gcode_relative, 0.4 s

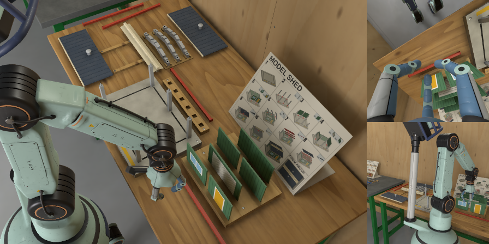R 266 -98 180, 1 0 -100, 85 53 1, 33, tips 0 -24 147, 21 12 146, -21 12 147. Base. Camera 60 -570 1218, 29 51 -81, 87 -49 0

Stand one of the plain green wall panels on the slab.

G91 G1 X25.9 Y-5.8 Z6.1 A0.0 B0.0 C1.9 S34.0
M100 (thumb) 0.0 -0.9 0.0
